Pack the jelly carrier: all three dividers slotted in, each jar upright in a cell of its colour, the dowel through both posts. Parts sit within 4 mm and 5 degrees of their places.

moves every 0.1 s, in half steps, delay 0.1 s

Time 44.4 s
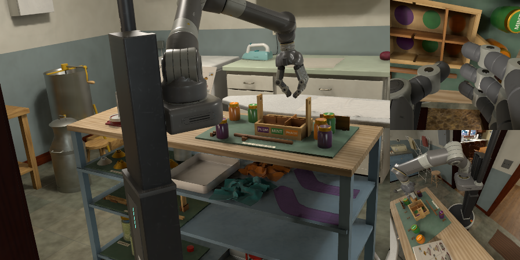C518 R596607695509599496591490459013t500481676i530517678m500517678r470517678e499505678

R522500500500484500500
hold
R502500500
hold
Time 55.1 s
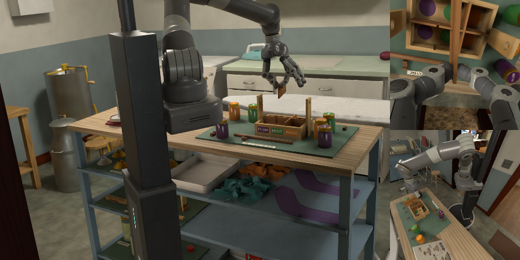C518 R577602697511599495588488454000t500487675i530595677m500509678r470595677e480500676

R474576501500514500500
R486562499502508500500
R496544498
R498532500500500500500
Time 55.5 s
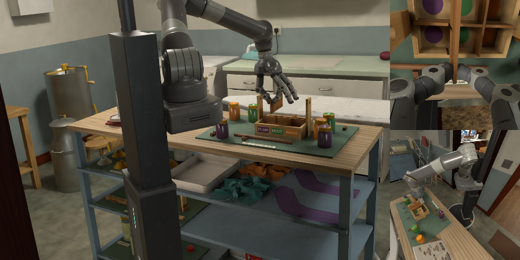C518 R572616697511599494583488445000t500487675i530595677m500509678r470595677e478506680

R500516500
R500504500
hold
hold
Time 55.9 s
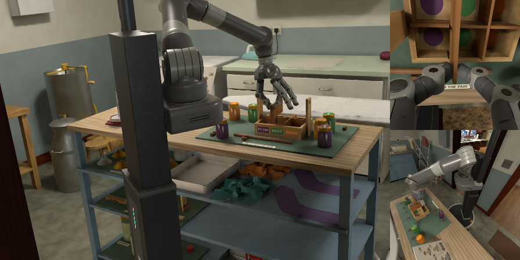C518 R572620697510599494583488445000t500487675i530595677m500509678r470595677e479508681

R500500500
hold
R500502500
R500506500
R500512500
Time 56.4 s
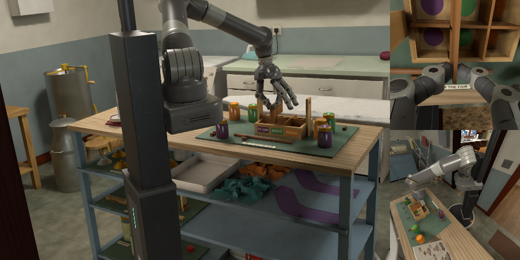C518 R572621697511599494583488445000t500487675i530595677m500509678r470595677e479508681

R500516500
R500518500
R502518500
R502514498
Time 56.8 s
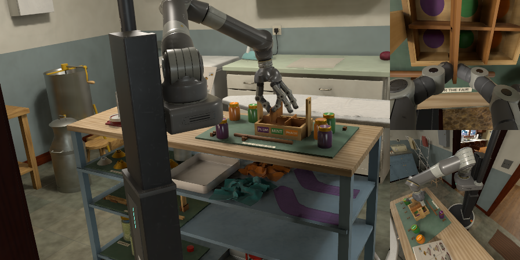C518 R572624697510599494583488445000t500487675i530595677m500509678r470595677e479510682

R500512498
R498510500
R500510500
hold
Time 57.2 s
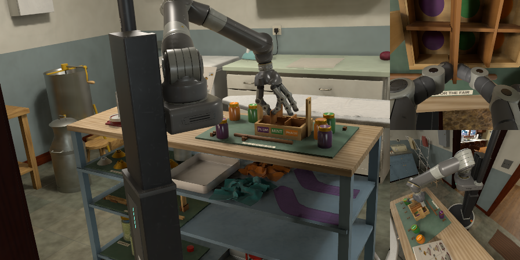C518 R572627697510599494583488445000t500487675i530595677m500509678r470595677e480511683

hold
hold
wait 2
R500508500
R500516500e499516508
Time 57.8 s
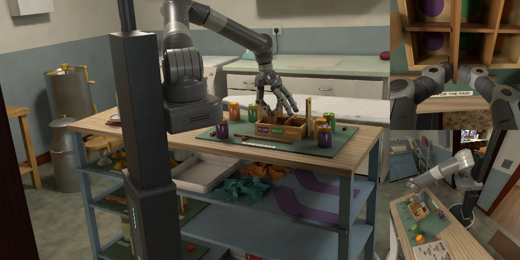C518 R572628697511599494583488445000t500487675i530595677m500509678r470595677e480512683

R500520500
R500524500
R500528498
R500530500
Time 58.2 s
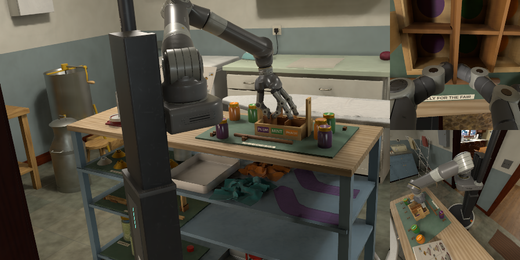C518 R572632697510599494583488445000t500487675i530595677m500509678r470595677e481515685

R500524500
R500516500
hold
hold
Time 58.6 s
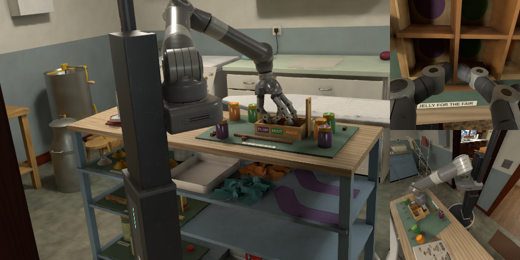C518 R572637697510599494583488445000t500487675i530595677m500509678r470595677e482518686

R500500500
hold
Rt500514494m500477488
Rt500505498m500492497
Rt500499500m500501500
Rt500498500m500502500
Rt500497500m500503500
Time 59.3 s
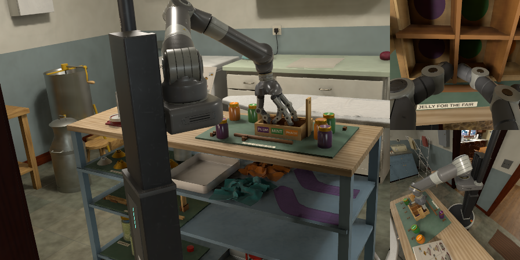C518 R572637697511599494583488445003t500485675i530595677m500512678r470595677e482518686

Rt500496500m500503500
hold
Rt500498500i500510495m500504500r500510495
Ri500517491r500517491
Ri500522486r500521487
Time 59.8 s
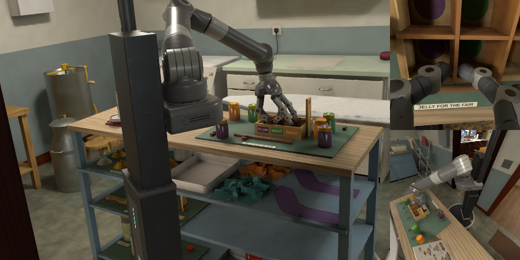C518 R572637697511599494583488445010t500482675i530599675m500515678r470600675e482518686

Rt500499501i500519487r500517488
Rr500510492
Ri500508493r500509492
Rr500509492
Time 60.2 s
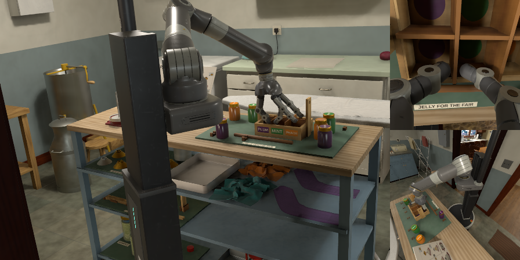C518 R572637697511599494583488445013t500481676i530621660m500517678r470617664e482518686

Ri500503497r500509492
R500498498
R500482498r500505496
R500464500r500503497
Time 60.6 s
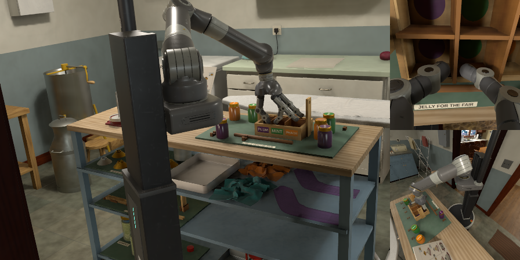C518 R572637697510599494583488445013t500481676i530621660m500517678r470623658e482517686

R500456500i500505496r500501499
R500456500
R498460500i500503497
R498462500500498500500
